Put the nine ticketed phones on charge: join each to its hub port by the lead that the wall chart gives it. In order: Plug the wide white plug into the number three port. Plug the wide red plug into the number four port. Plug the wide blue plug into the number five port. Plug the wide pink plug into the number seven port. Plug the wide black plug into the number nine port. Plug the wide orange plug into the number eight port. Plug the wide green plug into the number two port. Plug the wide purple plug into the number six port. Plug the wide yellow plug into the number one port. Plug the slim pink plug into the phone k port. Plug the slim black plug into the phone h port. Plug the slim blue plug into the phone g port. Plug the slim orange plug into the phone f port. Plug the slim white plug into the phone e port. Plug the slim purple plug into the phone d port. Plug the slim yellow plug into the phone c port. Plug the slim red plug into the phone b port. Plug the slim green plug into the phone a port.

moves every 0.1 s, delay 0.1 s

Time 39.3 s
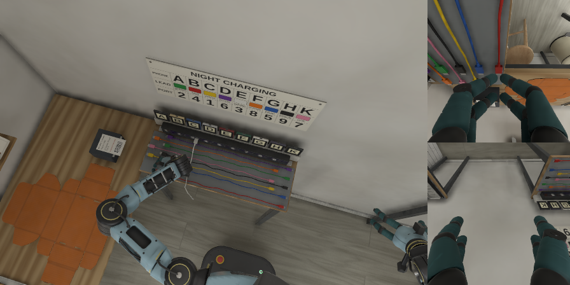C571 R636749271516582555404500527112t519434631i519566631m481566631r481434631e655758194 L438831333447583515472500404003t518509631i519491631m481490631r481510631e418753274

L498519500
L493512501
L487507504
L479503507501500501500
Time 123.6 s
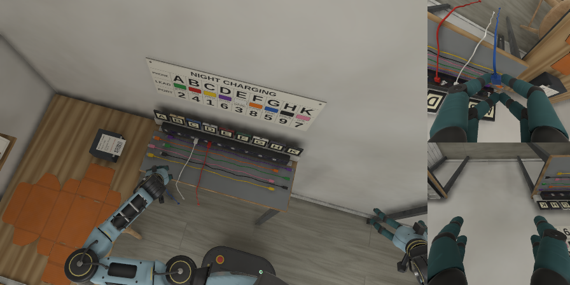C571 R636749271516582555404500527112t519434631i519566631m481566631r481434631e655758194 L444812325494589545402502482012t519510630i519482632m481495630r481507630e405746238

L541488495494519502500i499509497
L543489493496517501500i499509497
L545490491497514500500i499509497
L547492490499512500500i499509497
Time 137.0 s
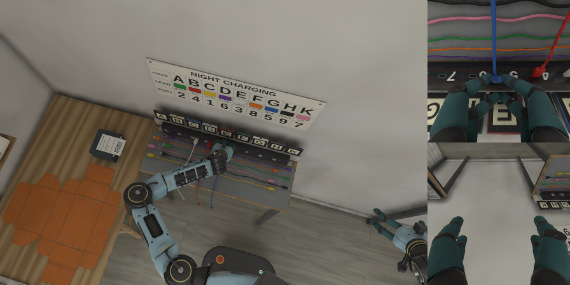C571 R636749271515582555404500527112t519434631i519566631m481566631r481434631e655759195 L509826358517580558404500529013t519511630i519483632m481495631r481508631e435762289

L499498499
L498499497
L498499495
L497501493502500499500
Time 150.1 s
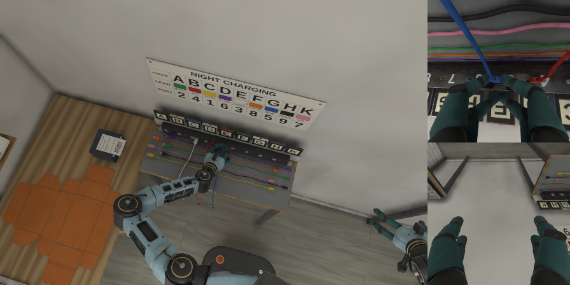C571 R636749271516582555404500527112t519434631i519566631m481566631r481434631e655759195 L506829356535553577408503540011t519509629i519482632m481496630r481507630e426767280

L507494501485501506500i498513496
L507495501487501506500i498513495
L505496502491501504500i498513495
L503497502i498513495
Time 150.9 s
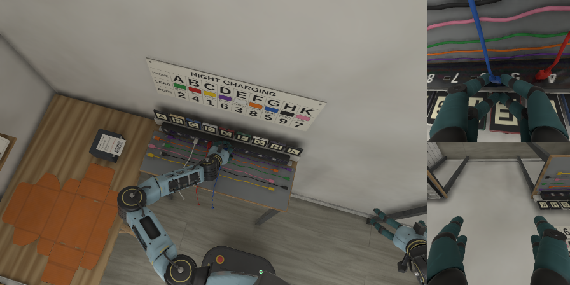C571 R636749271515582555404500527112t519434631i519566631m481566631r481434631e655759195 L509828358531570564409503541011t519509629i519482632m481496630r481507630e430761286

Li498513496
L500498501i498513496
Li498513496
L500497500i498513496
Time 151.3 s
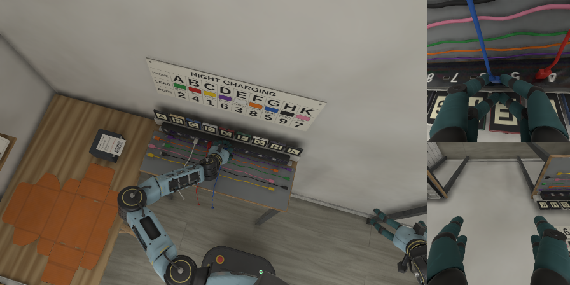C571 R636749271515582555404500527112t519434631i519566631m481566631r481434631e655759195 L509827358531570564409503541011t519509628i519482632m481496630r481507630e431761286

L500496500i498513496
L500496500i498513496
L500496500i498513496
L500496500i498513496
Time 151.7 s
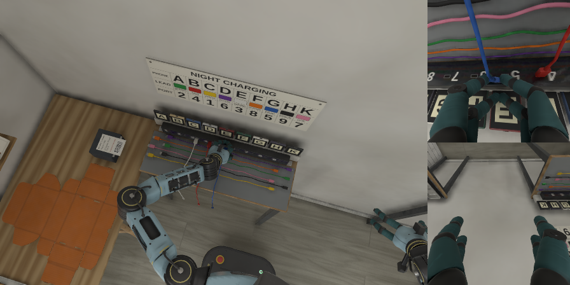C571 R636749271515582555404500527112t519434631i519566631m481566631r481434631e655759195 L509827358531570564409503541011t519509628i519482632m481496630r481507630e430761286

Li498513496
L500497500i498513496
Li498513496
Li498513496
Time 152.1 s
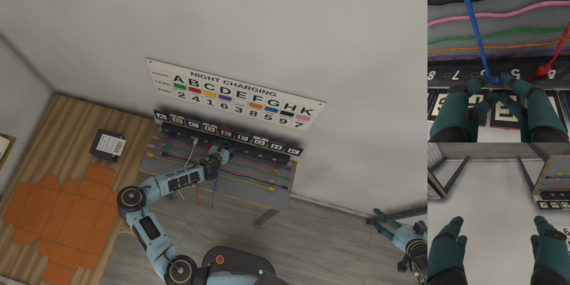C571 R636749271515582555404500527112t519434631i519566631m481566631r481434631e655759195 L509826358531570564409503541011t519509628i519482632m481496630r481507630e430760286

Li498513496
Li498513496
Li498513496
Li498513496
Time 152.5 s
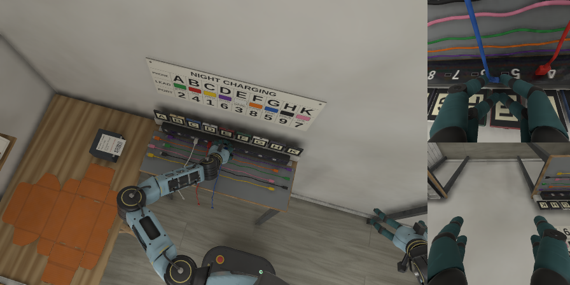C571 R636749271515582555404500527112t519434631i519566631m481566631r481434631e655759195 L509826358531570564409503541011t519509628i519482632m481496630r481507630e430760286

Li498513496
Li498513496
Li498513496
Li498513496
Li498513496
Li498513496
L500499501i498513496
Li498513496
L500498501i498513496
Li498513496
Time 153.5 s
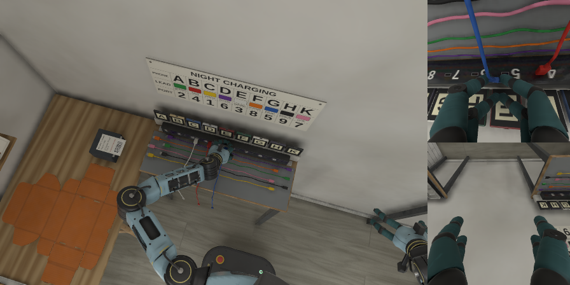C571 R636749271515582555404500527112t519434631i519566631m481566631r481434631e655759195 L509826358531570564409503541011t519509628i519482632m481496630r481507630e430760286

L500497501i498513496
Li498513496
Li498513496
Li498513496
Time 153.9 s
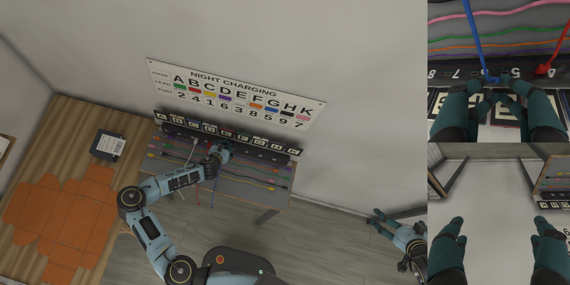C571 R636749271515582555404500527112t519434631i519566631m481566631r481434631e655759195 L509825358531570564409503541011t519509628i519482632m481496630r481507630e430760286

Li498513496
Li498513496
Li498513496
Li498513496
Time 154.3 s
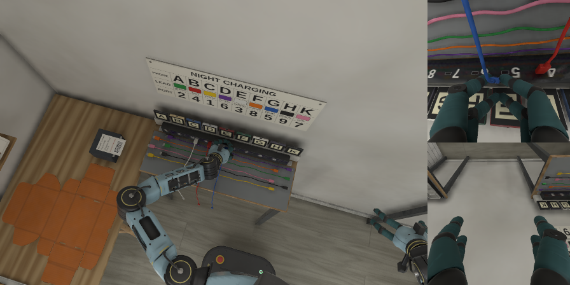C571 R636749271515582555404500527112t519434631i519566631m481566631r481434631e655759195 L509825358531570564409503541011t519509628i519482632m481496630r481507630e430760286

Li498513496
Lt500490495i498518493m500516491r500484492
Lt500483491i498530486m500526483r500474484
L499499500t500478487i499537479m500532476r500468477
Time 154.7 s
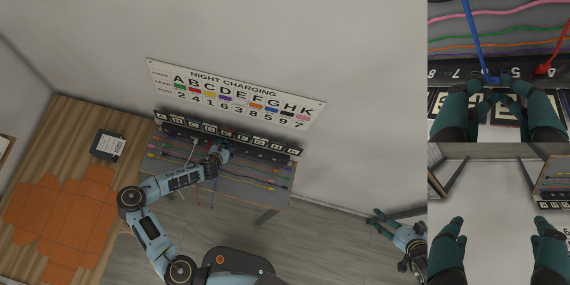C571 R636749271515582555404500527112t519434631i519566631m481566631r481434631e655759195 L509825358531570564409503541010t519508628i519482632m481496630r481507630e430760286

Li498537479r500468477
Li498537479r500468477
Li498538479
L499500499i498538479
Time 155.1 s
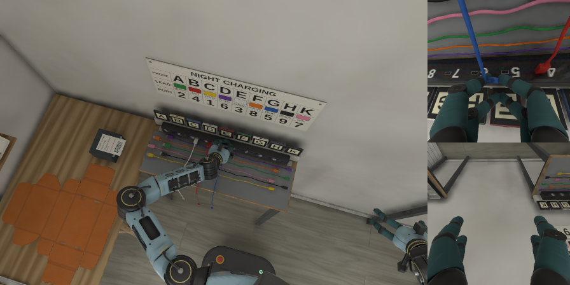C571 R636749271515582555404500527112t519434631i519566631m481566631r481434631e655759195 L509825358531570564409503541009t520507627i519482632m481497630r481506630e430760286

L499500497i498538479
L498501495i498537479
L498501493i498537479
L497502493501500499500i498537479
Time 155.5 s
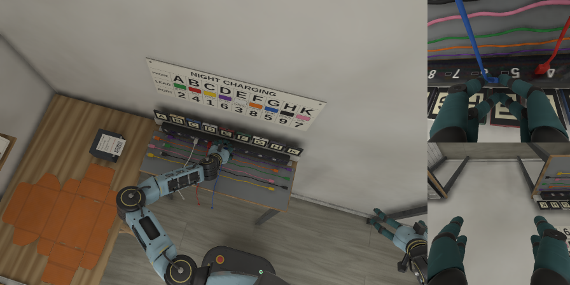C571 R636749271515582555404500527112t519434631i519566631m481566631r481434631e655759195 L509825358531570564409503541009t520507627i519482632m481497630r481506630e430760285

L496503495504500498500t499480487i498537479
L495505496507500496500i498537479
L494506497510501495500i498537479
L493507497512501494500t500481488i498538479
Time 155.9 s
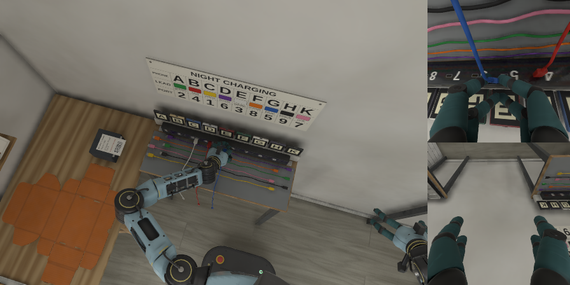C571 R636749271515582555404500527112t519434631i519566631m481566631r481434631e655759195 L508826356533566568409504541009t519506627i519481632m481497630r481506630e428761284

L493507498512501493500i498538479
L493507498512501493500i498538478
L493507498512501493500t500481488i498538478
L494507498512501494500i498538478
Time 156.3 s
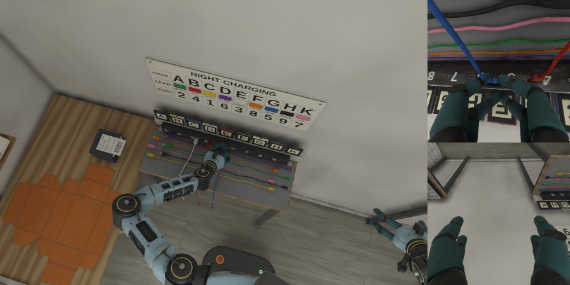C571 R636749271515582555404500527112t519434631i519566631m481566631r481434631e655759195 L506829356538554575409505542009t519506627i519481633m481497630r481506630e426765280

L496505498509501495500i498538478
L497503498506501497500i498538478
Li498538478
Li497538478
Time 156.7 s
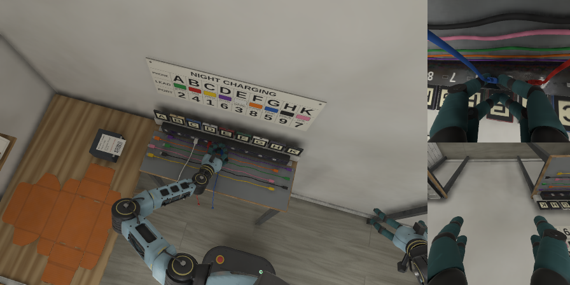C571 R636749271515582555404500527112t519434631i519566631m481566631r481434631e655759195 L505830356541545579410505544009t519506626i519481633m481497630r481506630e424769277

L499500499501500500500i497538478
Li497538478
Li497538478
Li497538478
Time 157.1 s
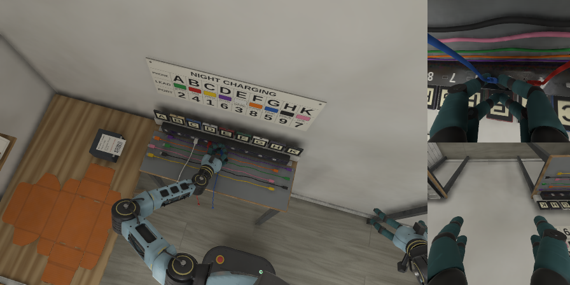C571 R636749271515582555404500527112t519434631i519566631m481566631r481434631e655759195 L504830356541544580410505544009t519506626i519481633m481497630r481506630e424770277

Lt500482489i497537480m500530478r500469478
Lt500483490i497534482m500528480r500471480
L500499500500499500500t500484491i497532484m500526482r500473482
Lt500485492i497531485m500525483r500474484
L500499501500498500500t500486492i496530486m500524484r500475484
Li496529487m500523485r500476485
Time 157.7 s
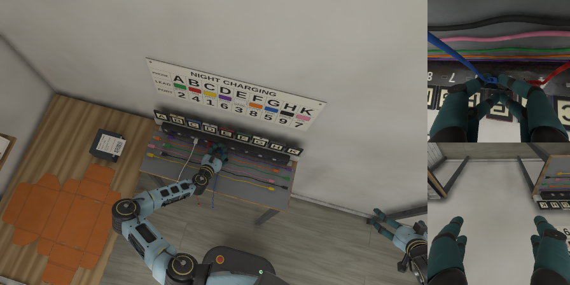C571 R636749271515582555404500527112t519434631i519566631m481566631r481434631e655759195 L505830356541544580410505543009t519506627i519481633m481497630r481506630e424770277

L500499500t500486493i496529487r500476486
Li496528487
Lt500487493i496528487m500522486r500477486
Li496528488
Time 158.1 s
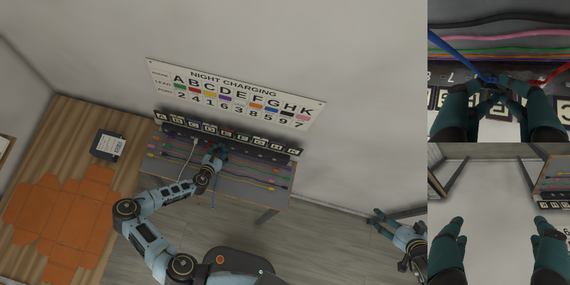C571 R636749271515582555404500527112t519434631i519566631m481566631r481434631e655759195 L505830357540544580409505542009t519506627i519481633m481497630r481507630e425770277

Li496528488
Li496528488
Li496527488
Li496527488
Li496527488
Li496527488
L500499500i496527488
Li496527488r500477487
L500499501i496527488
L500499502i496527488
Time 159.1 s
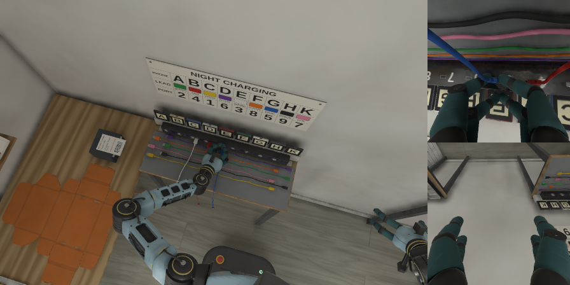C571 R636749271515582555404500527112t519434631i519566631m481566631r481434631e655759195 L505830357540544580409505542009t519506627i519481633m481497630r481507630e425770277

L500499502i495527488
L501499502i495527488
L501499502i495527488
L501499502i495527488
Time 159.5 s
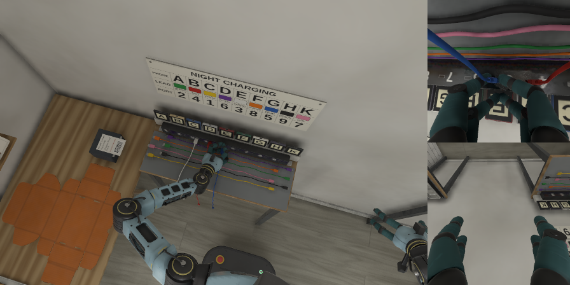C571 R636749271515582555404500527112t519434631i519566631m481566631r481434631e655759195 L505830357540544580409505542009t519506627i519481633m481497630r481507630e425770278

L500499502i495527488
L500500502i495527488
L500500503i495527488
L500500503i495527488
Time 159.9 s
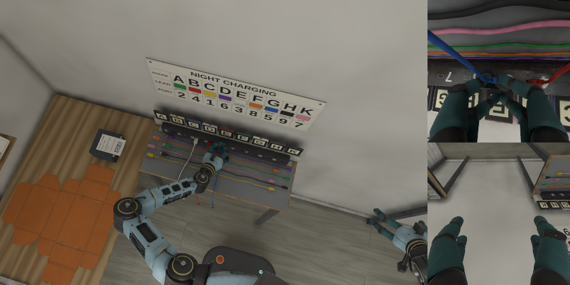C571 R636749271515582555404500527112t519434631i519566631m481566631r481434631e655759195 L505830358540544580409505542009t519506627i519481633m481497630r481507630e426770278

L500499503i495527488
Li495527488
Li495528488
Li495528487
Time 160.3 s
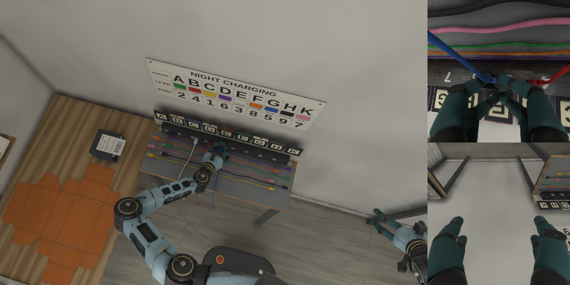C571 R636749270515582555404500527112t519434631i519566631m481566631r481434631e655759195 L505830359540545580409505542009t519505626i519480633m481497630r481507630e426770278

Li495528487
Li495528487
Li495528488
Li495528488
Li495528488
L501500501i495528488
Li495528488
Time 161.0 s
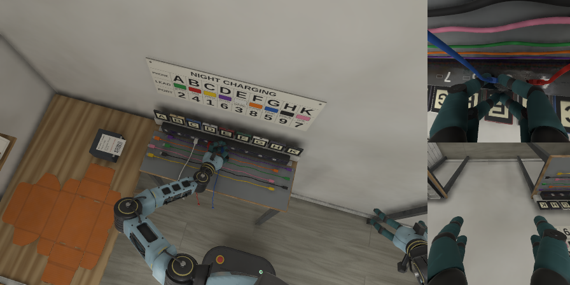C571 R636749271515582555404500527112t519434631i519566631m481566631r481434631e655759195 L505830359540545580409505542009t519505626i519480633m481497630r481507630e426770278

L502500501i495528488
Li495528487
L502499501i495528487
Li495528488
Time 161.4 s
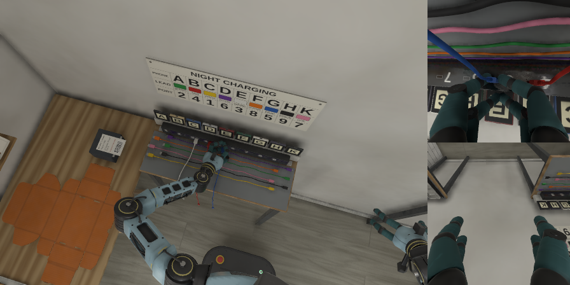C571 R636749271516582555404500527112t519434631i519566631m481566631r481434631e655759195 L506830359540545580409505542009t520505626i519480633m481497630r481507630e426771278

L500499501i495528488
Li495528488
L499499501i495528488
L498499502i495528488
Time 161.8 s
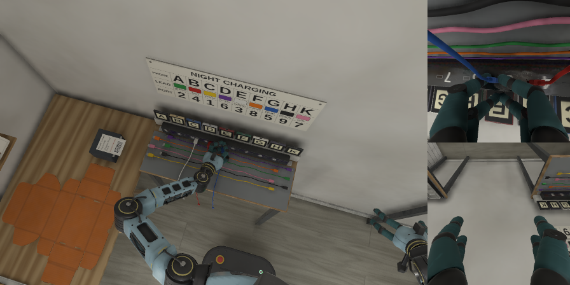C571 R636749271516582555404500527112t519434631i519566631m481566631r481434631e655759195 L506830359540545580409505542009t520505626i519480633m481497630r481507630e426771278

L498499502i495528488
L497499502i495528488
Li495528488
Li495528488
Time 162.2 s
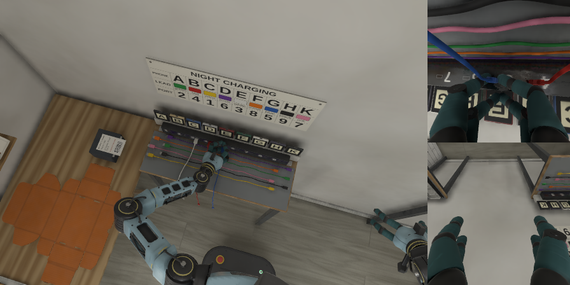C571 R636749270515582555404500527112t519434631i519566631m481566631r481434631e655759195 L505830359540545580410505542009t520505626i519480633m481497630r481507630e426770278

Li495528488
Li495528488
Li495528488
Li495529487
Li495529487
Li495529487
Lt500485491i495534483m500526482r500472482
Lt500482489i496539478m500530477r500468477
L499499502i496540478m500531477
Li496540477m500531476
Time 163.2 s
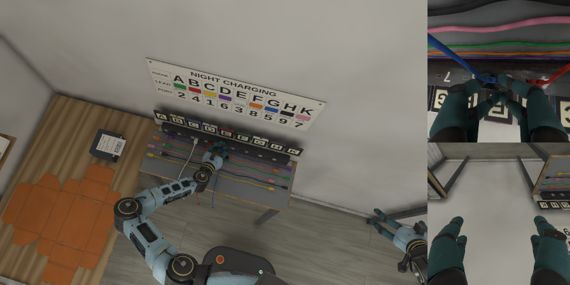C571 R636749271515582555404500527112t519434631i519566631m481566631r481434631e655759195 L505830359540545580410505542009t520504626i519480633m481497630r481506630e426770278

L500499502i496540477
Li496540477
Li496540477
L500500503i496540477
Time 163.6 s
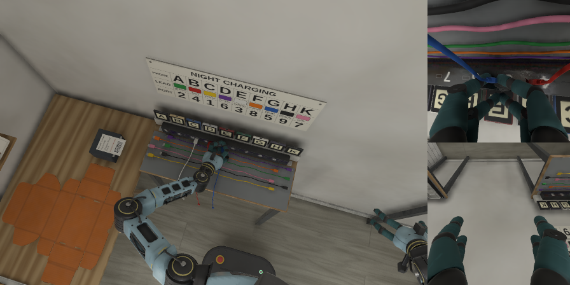C571 R636749270515582555404500527112t519434631i519566631m481566631r481434631e655759195 L505830359540545580410505542008t520504626i519480633m481497630r481506630e426770278

L500500504i496540477
L500499505i496540477
L500499506i496540477
L500499506i496540478
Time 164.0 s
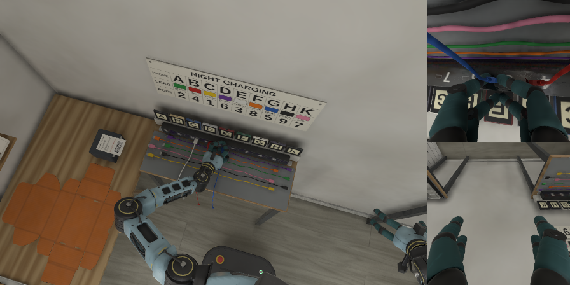C571 R636749270515582555404500527112t519434631i519566631m481566631r481434631e655759195 L505830359540545580410505542008t520504625i519480633m481497630r481506630e426770278

L500499506i496540478
L500499506i496540477
Li496540477
Li496540477
Li496540477
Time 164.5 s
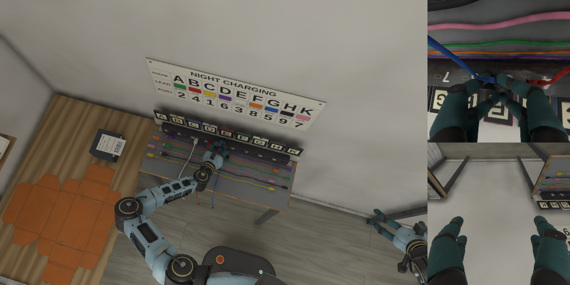C571 R636749270515582555404500527112t519434631i519566631m481566631r481434631e655759195 L505830360540545580410505542008t520503625i519479633m481497630r481506630e426771279

Li496540477
Lt499484491i496540477
Li496540477
Li496540477
Li496540477
Li496540477
L499499506i496541477
Li496541477
L498498507i496541477
Li496541477
L499498508i496541477
Lt499485492i496541477
L499499508i496541477
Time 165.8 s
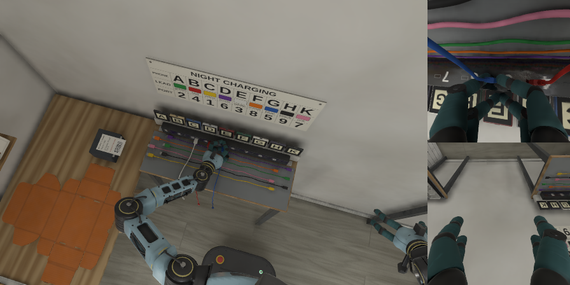C571 R636749270515582555404500527112t519434631i519566631m481566631r481434631e655759195 L505830360540545580410505543008t520503625i519479633m481497630r481506630e426770279

L499499508i496541477
Li496541477
Li496541476
L499498508t499486492i496541476
Li496542476
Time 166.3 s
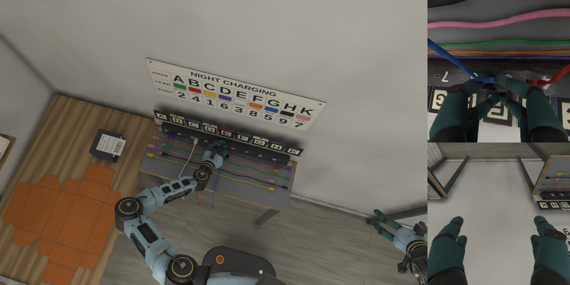C571 R636749270515582555404500527112t519434631i519566631m481566631r481434631e655759195 L505830360540545580410505543008t520503625i519479633m481497630r481506630e427770279

Li496542476
Li496542476
Li496542476
Lt499489494i496538480m500528480r500471480
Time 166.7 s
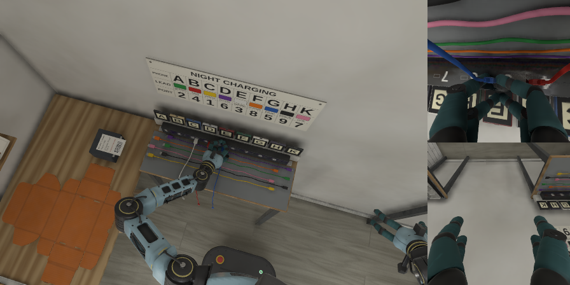C571 R636749270515582555404500527112t519434631i519566631m481566631r481434631e655759195 L505830360540545580410505543008t520502624i519479633m481497630r481506630e427770279

L500499507501498500500t499494498i496530487m500520487r500478487
L500499506501497501500t499497500i495524490m500515491r500484491e504498505
L500499505501496501500t499500502i496520493m500511494r500488494
L501499504501495502500t499502502i497517494m500508496r500491496
L501499503500495502500t499503502i498514495m500506497r500493497
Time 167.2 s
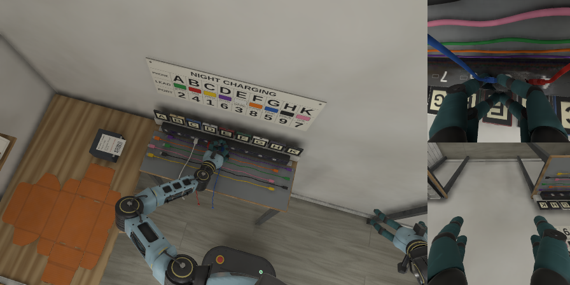C571 R636749270515582555404500527112t519434631i519566631m481566631r481434631e655759195 L505830360538546580409505540010t520505627i519479633m481496630r481507630e427770280

L501500501500494502500t499501501i498512496m500505498r500495498
L501500500500494502500t500501501i499509498m500504498r500496498
L501500499500494502500i499507499m500503499r500497499
L502500499500495501500t500501501i499506499r500497499
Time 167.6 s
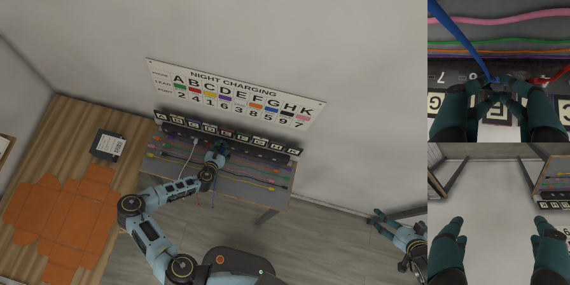C571 R636749270515582555404500527112t519434631i519566631m481566631r481434631e655759195 L506830360532547582406503535012t519509629i519481632m481495630r481508631e428770281

L501500499499496501500i499506499m500503499r500497499
Lm500502499r500498499
Lt500499500i500504499
hold
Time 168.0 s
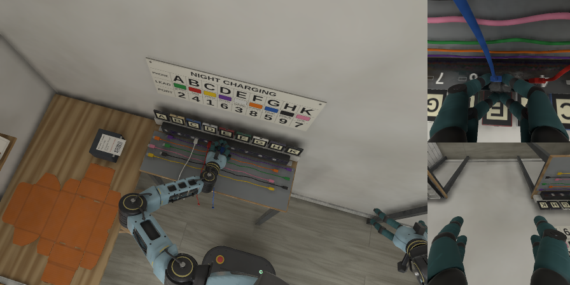C571 R636749271515582555404500527112t519434631i519566631m481566631r481434631e655759195 L506830360529548583405502531013t519511630i519483632m481495631r481508631e429770282

Lt500499500
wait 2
L500499499t500499500
Lm500501500r500498500
L500499498
L499499498i500503499r500499500
L499499497t500499500
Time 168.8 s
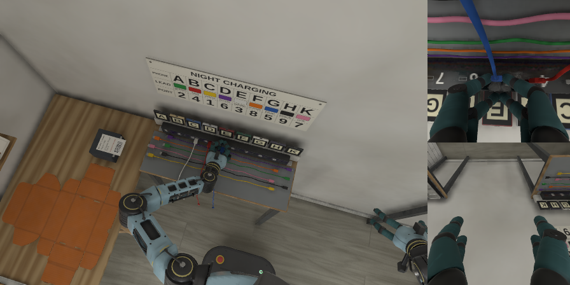C571 R636749271515582555404500527112t519434631i519566631m481566631r481434631e655759195 L506830360528548583405502531013t519512631i519483632m481494631r481508631e429770282

Lr500499499
L499500497
hold
Lt500499499
